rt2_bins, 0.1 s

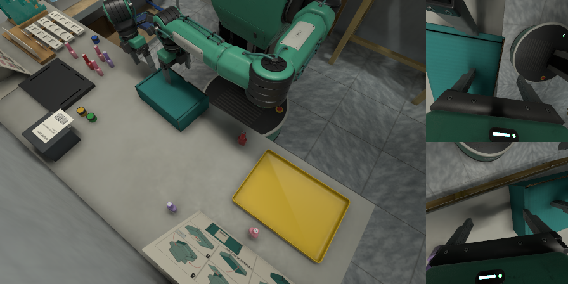R 501 -187 64, 1 28 -96, 1 96 28, 110. L 449 -49 79, 1 0 -100, -100 2 -1, 90. Base. Camera 832 481 752, -33 -31 -89, -67 74 -1

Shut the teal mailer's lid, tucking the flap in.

0 129 126 140 128 128 128 0 129 130 139 126 128 128 46 128 128 128
